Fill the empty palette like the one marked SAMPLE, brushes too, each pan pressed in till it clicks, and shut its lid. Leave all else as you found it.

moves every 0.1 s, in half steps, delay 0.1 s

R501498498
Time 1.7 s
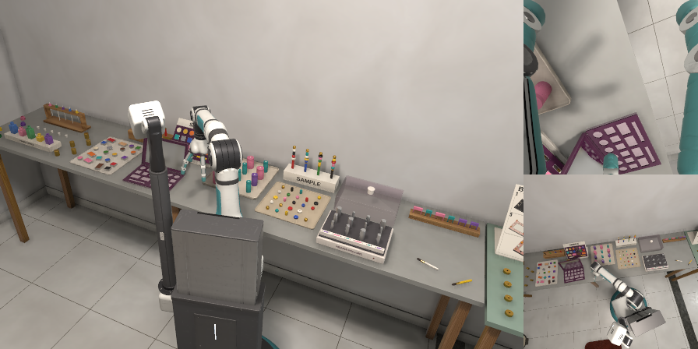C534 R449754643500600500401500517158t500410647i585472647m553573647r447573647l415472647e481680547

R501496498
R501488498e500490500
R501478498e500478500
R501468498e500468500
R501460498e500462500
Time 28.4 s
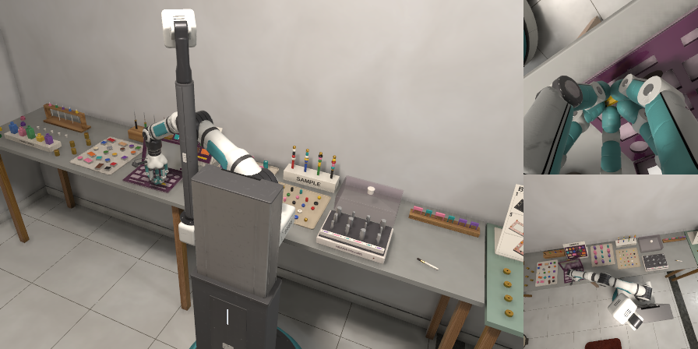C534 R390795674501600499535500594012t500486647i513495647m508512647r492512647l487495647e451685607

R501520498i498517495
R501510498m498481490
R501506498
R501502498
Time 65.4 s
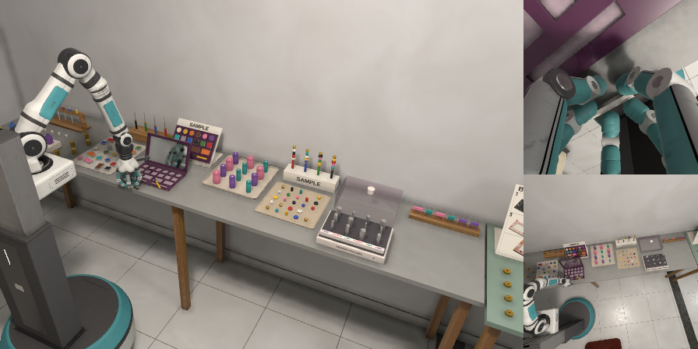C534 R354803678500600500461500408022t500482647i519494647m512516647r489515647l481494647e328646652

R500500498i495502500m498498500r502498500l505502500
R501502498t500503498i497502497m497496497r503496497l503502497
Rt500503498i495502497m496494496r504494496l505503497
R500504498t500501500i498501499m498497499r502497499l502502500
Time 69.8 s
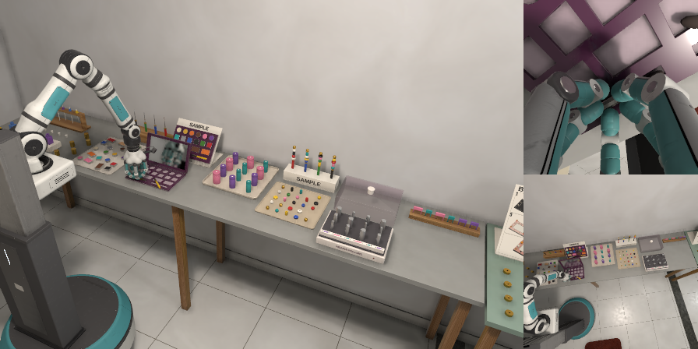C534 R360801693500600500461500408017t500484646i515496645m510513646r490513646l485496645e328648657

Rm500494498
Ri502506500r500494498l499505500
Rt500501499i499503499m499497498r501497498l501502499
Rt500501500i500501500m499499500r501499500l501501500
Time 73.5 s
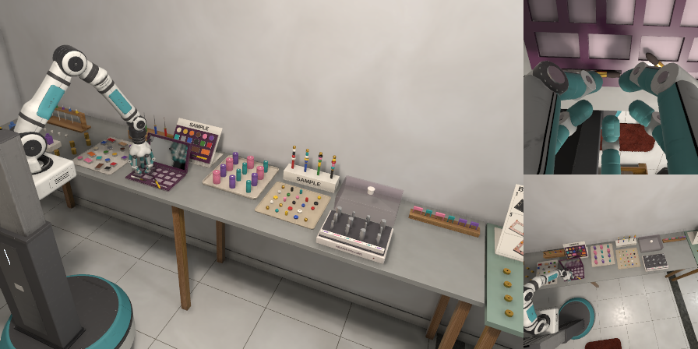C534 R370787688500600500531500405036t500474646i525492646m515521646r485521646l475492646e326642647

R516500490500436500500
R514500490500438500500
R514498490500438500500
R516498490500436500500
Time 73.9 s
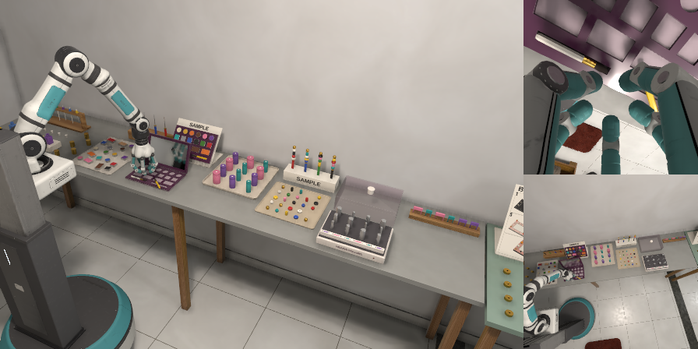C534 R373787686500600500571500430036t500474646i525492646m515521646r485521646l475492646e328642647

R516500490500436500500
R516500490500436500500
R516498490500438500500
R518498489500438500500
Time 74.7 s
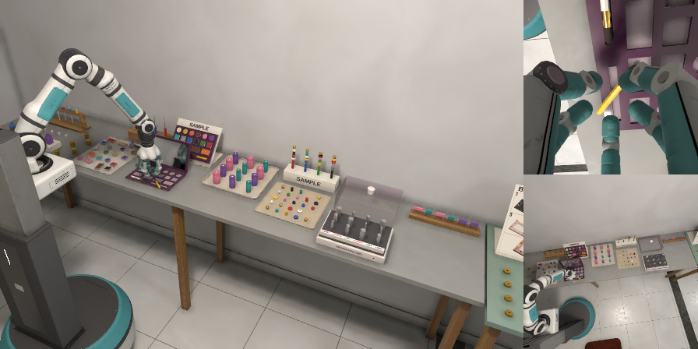C534 R381788682500600500598500518036t500474646i525492646m515521646r485521646l475492646e332644645

R518498489500460500500
R519500487501476498500
R519500487501490498500
R512498491500496500500
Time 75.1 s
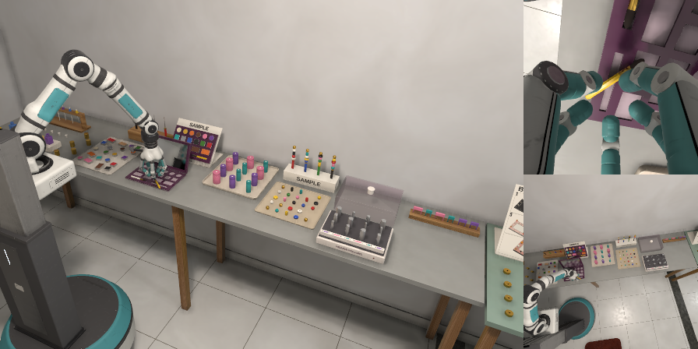C534 R385788680500600500589500546036t500474646i525492646m515521646r485521646l475492646e334645644

hold
hold
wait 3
R498498500
hold
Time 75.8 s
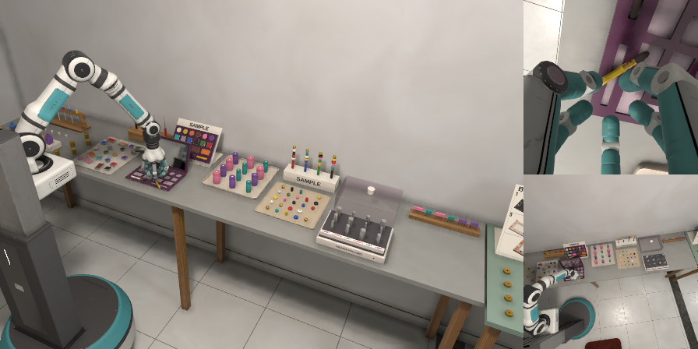C534 R387788679500600500588500548036t500474646i525492646m515521646r485521646l475492646e335645643

hold
hold
R499512496
R499526496500502500500
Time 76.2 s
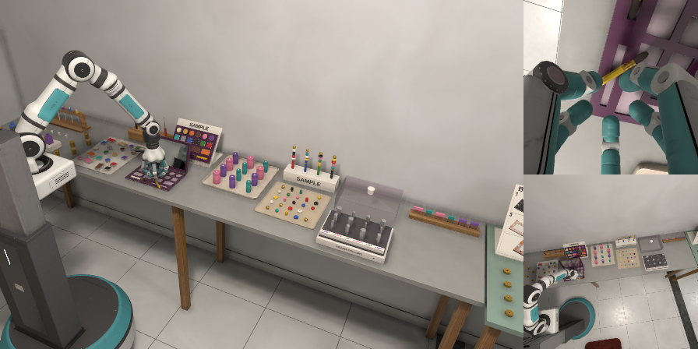C534 R387788679500600500588500548036t500474646i525492646m515521646r485521646l475492646e335645643

R499540494
R499544494500502500500
R497536495
R497522497
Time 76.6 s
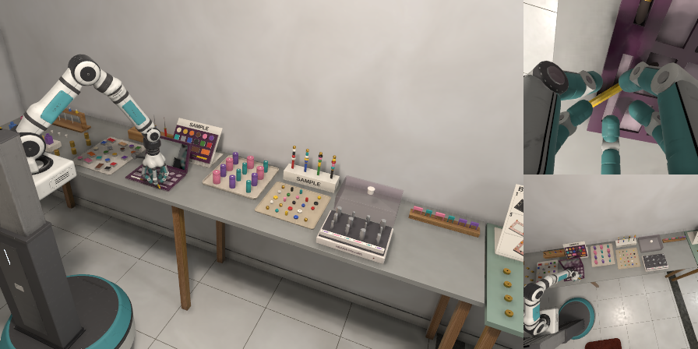C534 R387798678500600500588500547036t500474646i525492646m515521646r485521646l475492646e340651646

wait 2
R500498498
hold
R500500498t500501500i499501500m499499500r501499500l501501500
R500504498t500505500i495502500m497496500r503496500l504502500
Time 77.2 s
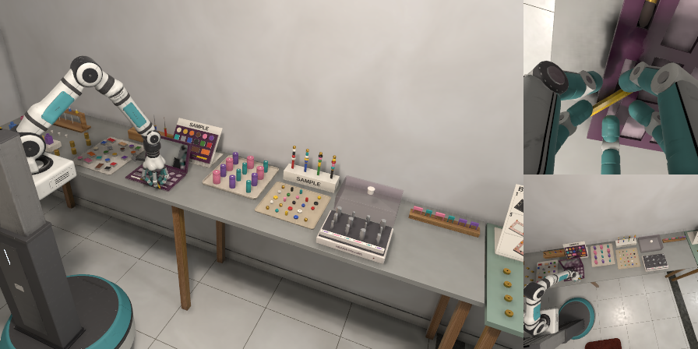C534 R387799678500600500588500547036t500474646i525492646m515521646r485521646l475492646e340651646

R500508498t500508500i492503500m495493500r505493500l507503500
R500506500t500511500i490503500m494491500r506491500l510503500
R500502500t500502499i497501499m498497499r502497499l503501499
Rt500504498i493502497m496495497r504495497l506502497
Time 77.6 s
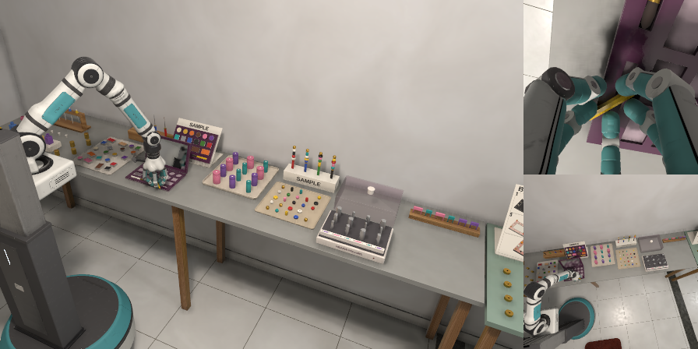C534 R387800678500600500588500547022t500482647i519494647m512516647r489516647l481494647e341652647

R498500499l505502497
Rt500504499i494502498m496495498r504495498l506502498
R500500498m497496498r503496498l504502499
hold
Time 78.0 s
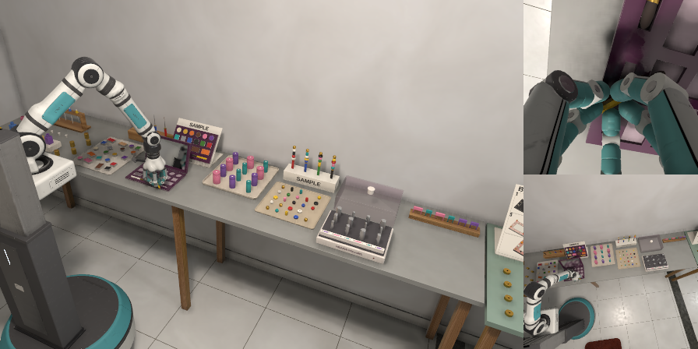C534 R387801678500600500588500547015t500485645i513495645m509513645r491513645l486495644e341652647

Ri498502499
R498494499
R498488499
R500484498500494500500
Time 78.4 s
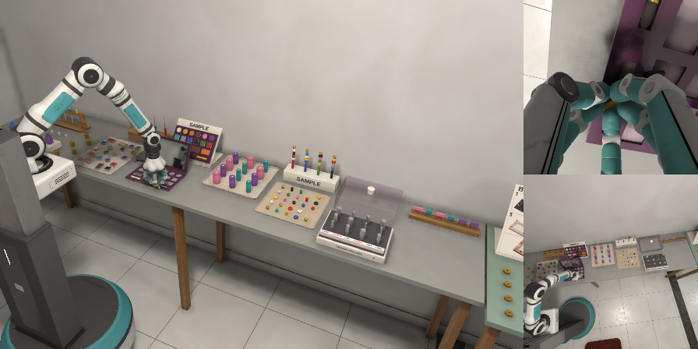C534 R386800678500600500588500547013t500486645i512494645m508512645r492512645l488494645e341652647

R501484498500484500500
R503484497500470500500
R506484499500460500500
R508484498500450500500
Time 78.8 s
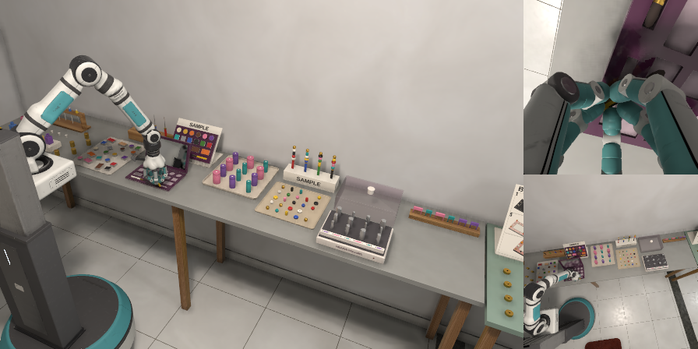C534 R387797678500600500582500557013t500486645i512495645m508512645r493512645l488494644e339650646

R510486498500444500500
R510488498500448500500
R510490498500458500500
R508492498500470500500
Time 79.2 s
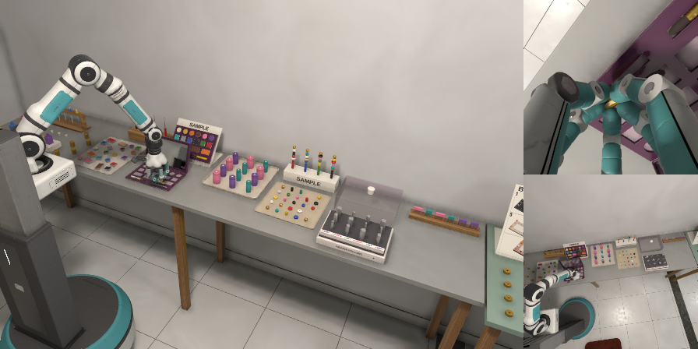C534 R389794678500600500555500584013t500486645i512495645m508512645r493512645l488494644e339649645

R505494497500480500500
R503496497500490500500
hold
hold
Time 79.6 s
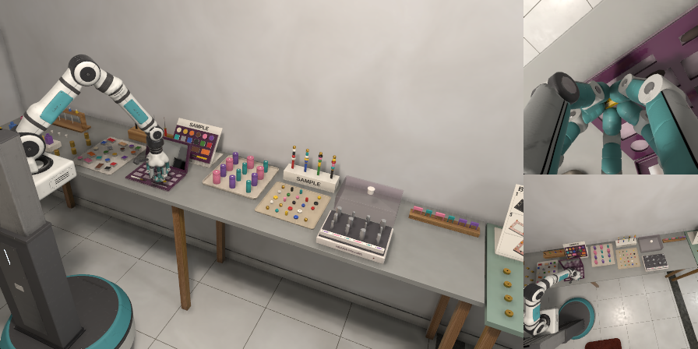C534 R391793678500600500540500592013t500486645i512495645m508512645r493512645l488494644e339649644

hold
hold
R500506498
R500514498
R500524498
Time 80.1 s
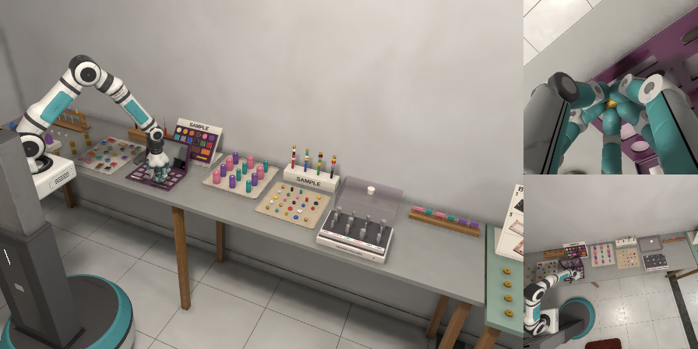C534 R391795678500600500540501592013t500486645i512495645m508512645r493512645l488494644e340650645

R500526498
R500520498
R500512498
R500506498
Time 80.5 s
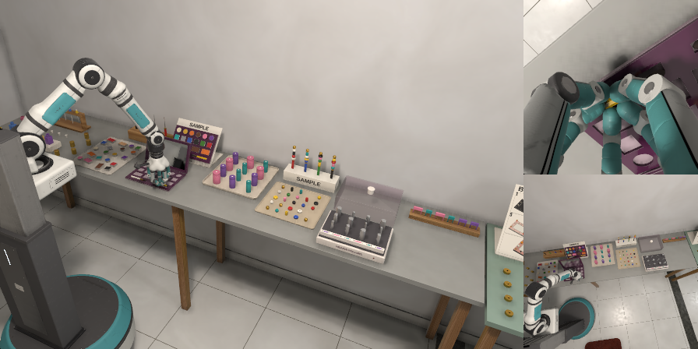C534 R391800678500600500540501592013t500486645i512495645m508512645r493512645l488494644e342653646

R498506499
hold
hold
hold
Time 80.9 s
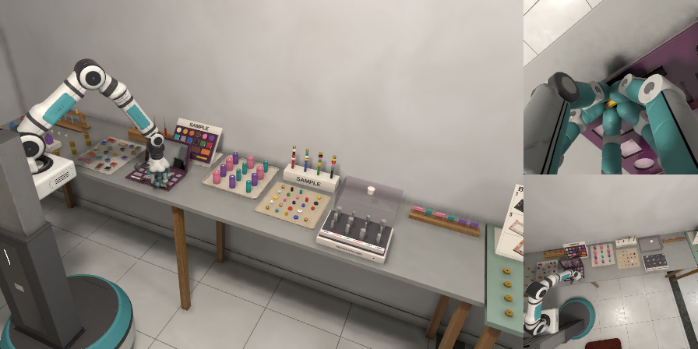C534 R391801678500600500540500592013t500486645i512495645m508512645r493512645l488494644e343654646

Rm499497499r501497499
Rt500499500i501501500m500498500r500498500l499501500
Rt500497501i504500501m502501501r498501501l496500501
Rt500495502i506500502m503503502r496503502l494500502
Ri506500502m504503501r496503501
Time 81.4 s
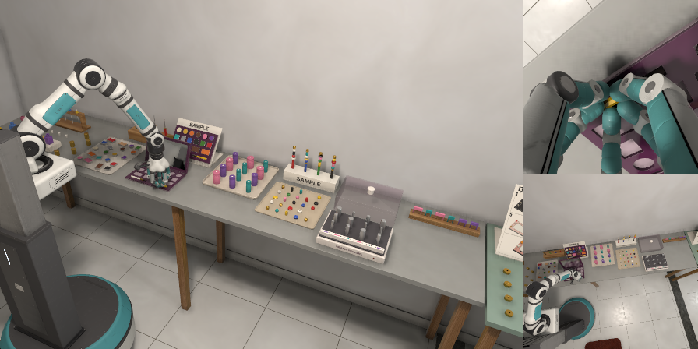C534 R391801678500600500540500592016t500484646i515495645m509513646r491513646l485495645e343654646

Rm502502501
Rt500499500
Rt500498500i502499500m501502500r499502500l498499500
Rt500495500i506498500m503505500r497504500l495498500
Rt500493500i508497500m505507500r496506500l493498500
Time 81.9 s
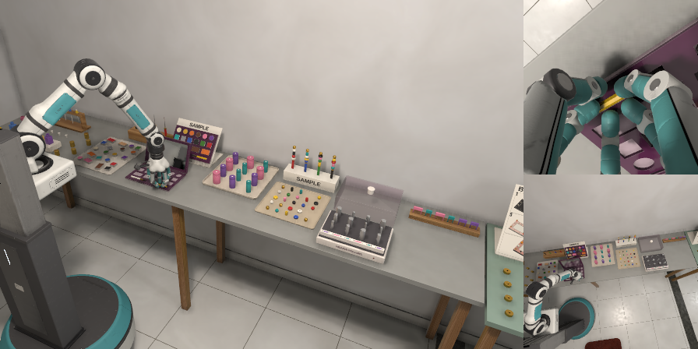C534 R391801678500600500540500592023t500480647i518494646m511515646r488516646l482494646e343654646

Ri506498500m504505500
hold
hold
hold
R500496498
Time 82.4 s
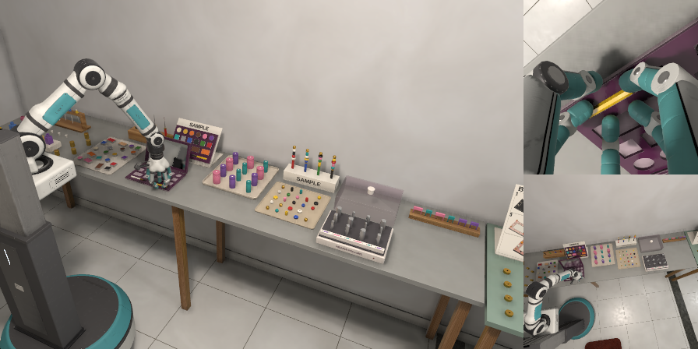C534 R391801678500600500540500592036t500474647i525492646m515521646r485521646l475492646e343654646

R500492498
R500484498
R500474498
R500458500
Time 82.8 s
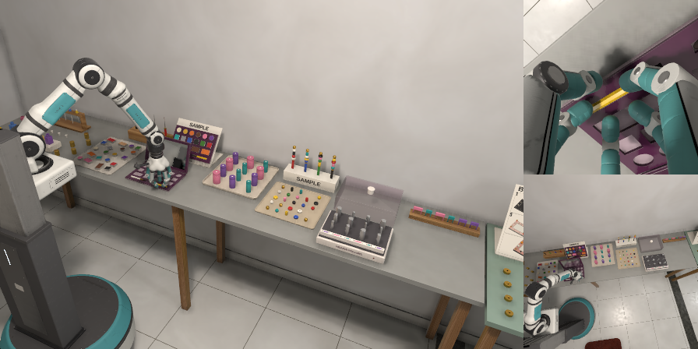C534 R391799677500600500540500592036t500474647i525492646m515521646r485521646l475492646e342653646

R500446500
R498448499
R498460499
R498480499
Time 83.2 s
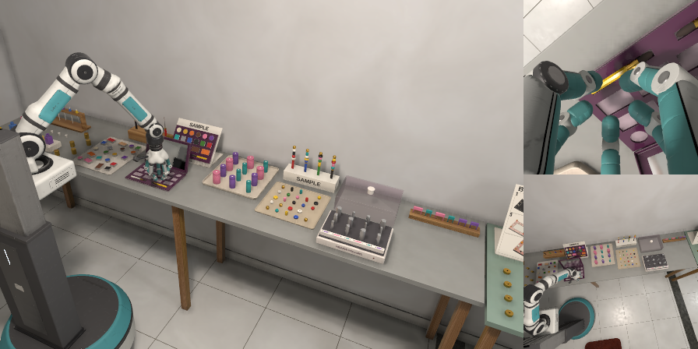C534 R391788678500600500540500592036t500474647i525492646m515521646r485521646l475492646e338647643

R500494498
R500498498
hold
hold
Rt500491503i512496504m505508503r495507503l488496504
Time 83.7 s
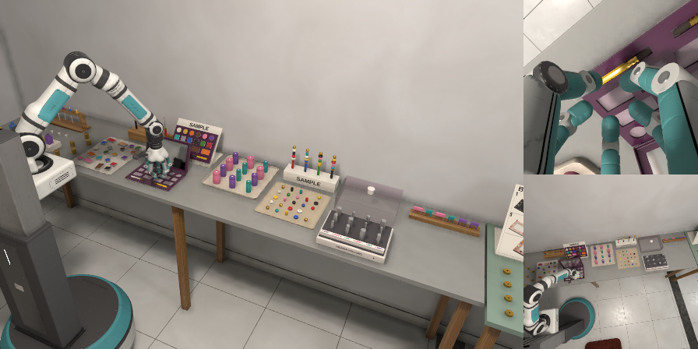C534 R391787678500600500540500592036t500474647i525492646m515521646r485521646l475492646e336646642

Rt500470506i540487506m518524506r483524506l461487506
Rt500451504i563479498m529539504r472539504l437479498
Rt500450498i569477484m531542498r469543498l430477484
Rt500462493m523532494r476533494l451484482
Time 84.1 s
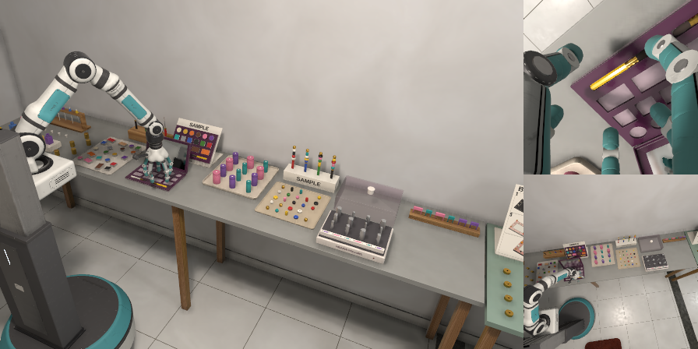C534 R391787678500600500540500592104t500438653i569478652m535548653r466548653l431478652e336646642

Rt500480494i526492486
Ri513496491l487496491
Ri508498494l490497492
Ri507498494
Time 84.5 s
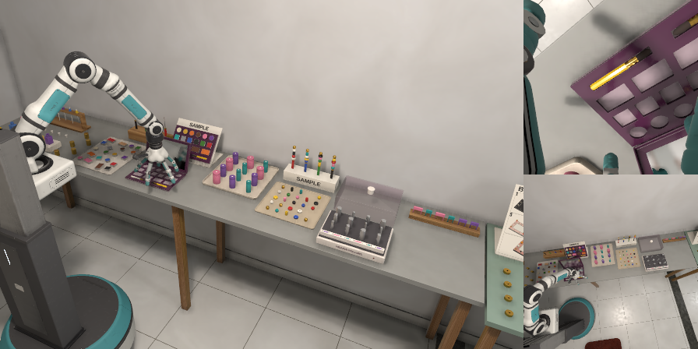C534 R391787678500600500540500592158t500410646i608465633m552572647r447573647l391465633e336646642

R492496502t500510500m498497500r502497500
R481492507t500514500m496494500r504494500
R464488513502496500500t500513500m494492500r506492500
R444482523502492500500t500509500m494492500r506492500
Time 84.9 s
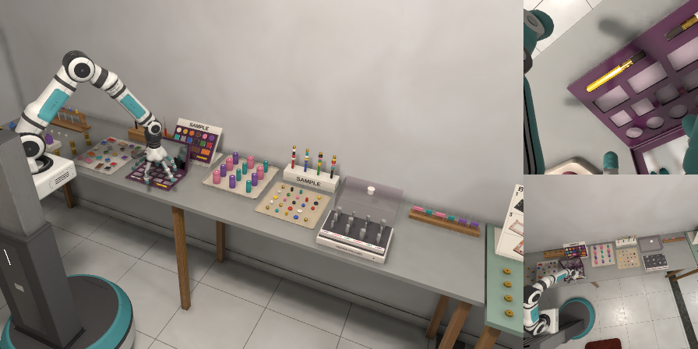C534 R388786679500600500540500592149t500420646i612464630m549568647r450568647l388464630e335645642

R423474530500488500500t500506500m494492500r506492500
R403468539500482500500t500505500m494491500r506491500
R390464545500478500500t500504500m493491500r507491500
R386462546500474500500t500505500m493491500r507491500
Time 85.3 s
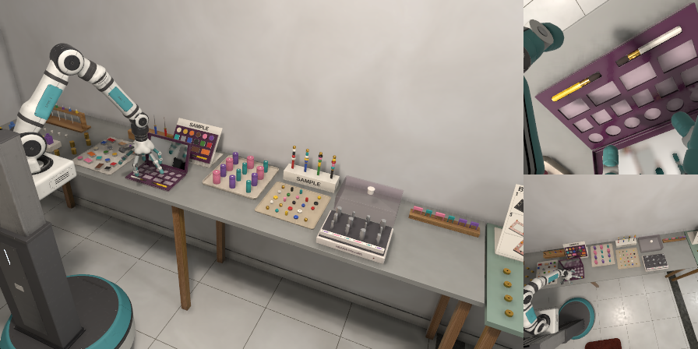C534 R370781686500600500530500595127t500429646i612464630m542558647r458558647l388464629e325639643

R388462545500472500500t500506500m493491500r507491500
R388464545500470502500t500507500m493491500r507491500
R388464547500470502500t500507500m493490500r507491500
R388462547500470502500t500508500m497496500r506491500
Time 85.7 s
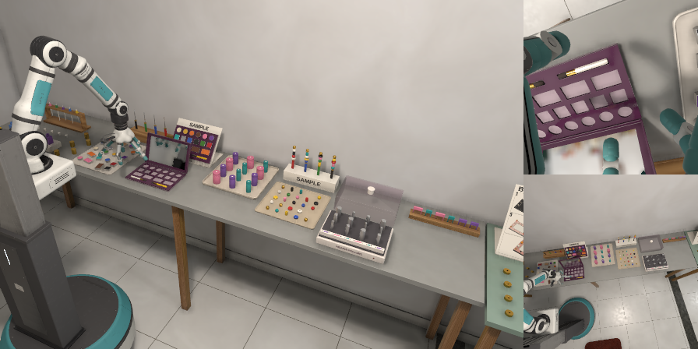C534 R343772698501600500506500600102t500437646i612464629m533546647r467547647l388464629e307631643

R388462545500472502500t500508500m497496500r503496500
R388464545500474502500t500508500m498497500r502496500
R395466543500478502500t500504500r501498500
R408468538500482502500t500505500
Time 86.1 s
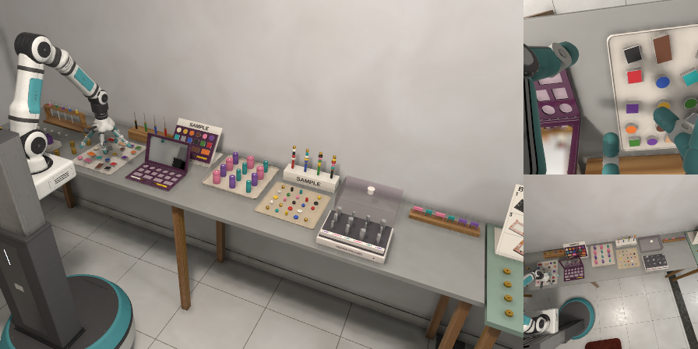C534 R321765707501600500489500599090t500445647i612464629m530542647r470542647l388464629e298629641

R425474531500488502500t500501500
R446480522500494502500t500505499i499500502m497496499r503496499l502500502
R468488512t500502500i501500500m500499500r500500499l500500499
R487494505t500503500m499498500r501498500l501500500
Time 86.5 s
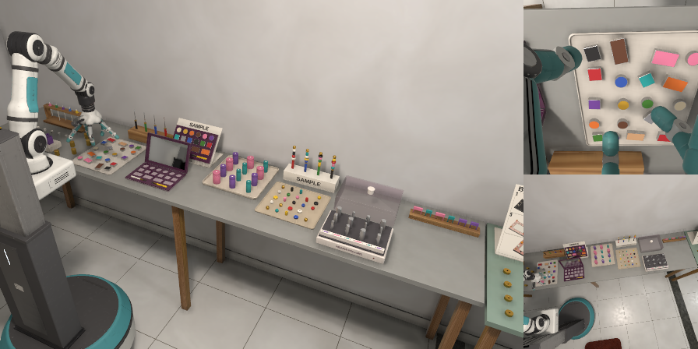C534 R306760714501600500481500598082t500450646i612464630m528539646r472539646l388463630e292628641

Rt500500501m501501500r499502500l499500499
R501498498
Rl498499498
Rl496499496
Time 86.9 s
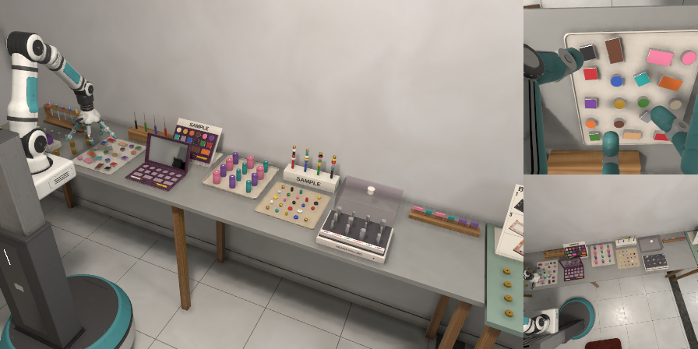C534 R306760714500600500481500598084t500449647i612464630m529540646r471541646l390464632e291628641

Rl497499497
R503498495
hold
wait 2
R496506509t500504499m498498500r501498500l498499498
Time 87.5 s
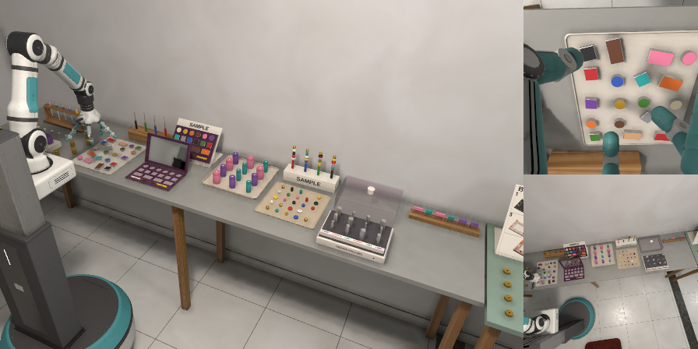C534 R306760714500600500481500598084t500449647i612464630m529540646r471541646l389464631e292628641

R493514520500498500500t500507499m496495500r504495500
R487522536500494500500t500510500m494492500r506492500
R480530551500490500500t500511500m493491500r507491500
R472542567500484500500t500511500m493490500r507491500
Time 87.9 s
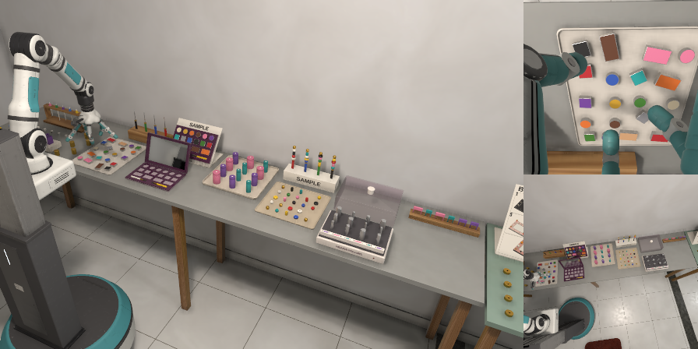C534 R304763719500600500479500598074t500456646i612464630m526536646r474537646l388463630e292630646

R466552579500478502500t500511500m493491500r507491500
R464556586502474501500t500511500m493490500r506490500
R466554585502472500500m496494500
R463552584502472500500t500503499i500499500m498497499r502497499l501500500
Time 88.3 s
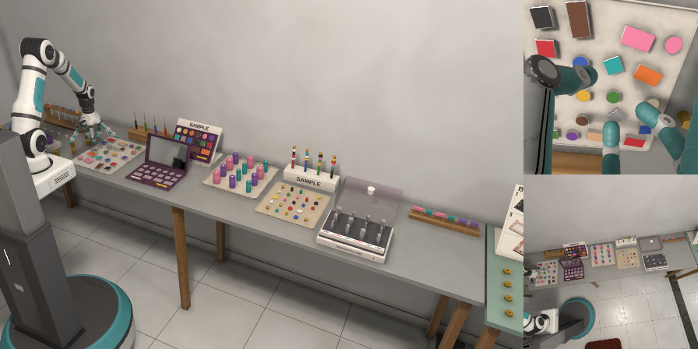C534 R297774735500600499465501594047t500469647i612464630m518526647r481526647l387463629e290640663

R465552583502474501500t500501500i501499499m499499500r501500500l500500499
R467552581502476501500t500503500m498497500r502498500
R471552573502480500500t500501500m499499500r501499500
R478550551502486500500t500505498i498501502m497496498r503496498l498500498
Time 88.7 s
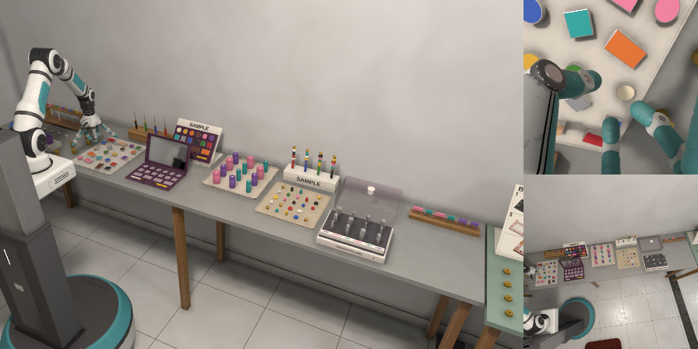C534 R290786754500600499447501585039t500473646i613463629m516522646r484523646l391464632e287655678

R488546528502492501500t500501500i500500499m499499500r501499500l496499496
R496532509502496501500i500501500l496499496
R499518502t500502499i499500500m499498499r501498499l497499497
R500506498t500500501i501500499m500500501r500499501l495498496
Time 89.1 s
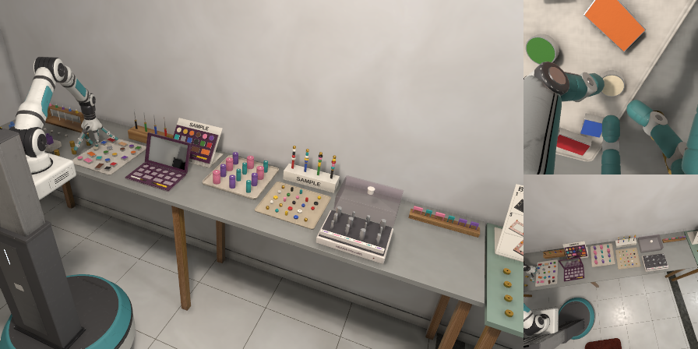C534 R286796762500600500441500580033t500476646i611464630m514520646r485521646l392465633e286666685

R501500498t500501500m499499500r500499500
Rt500503499i498501502m498497499r502498499l498499498
R501498498t500499500i501500499m500499500r500501500l498499498
R501500498t500500501m500499501r500500501
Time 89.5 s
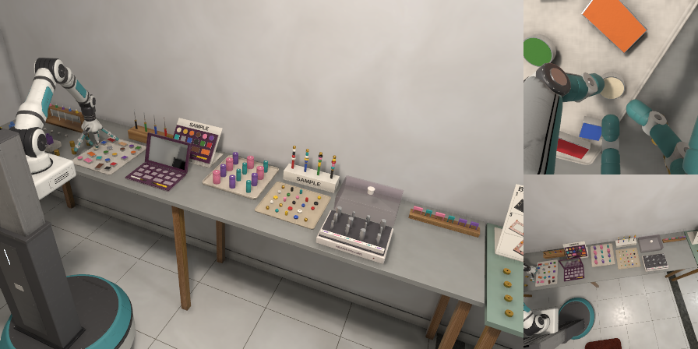C534 R286797762500600500441500580029t500478645i611464630m513518646r486519646l389464630e286666686

R499508496t500502501m498498501r502497501
R499516494i501499499r504494501
R499514494t500505500m497496500r503496500
R501508496t500504500m497496500r503495500
